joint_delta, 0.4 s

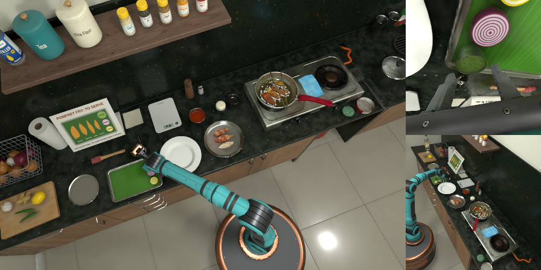R joints -45 7 101 -5 40 9, 619 536 53, 41 33 -85, -63 78 0, 57. Base. Camera 76 264 1498, 39 -5 -92, -25 -97 -6

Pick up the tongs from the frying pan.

R523455432506605491494 B500500500
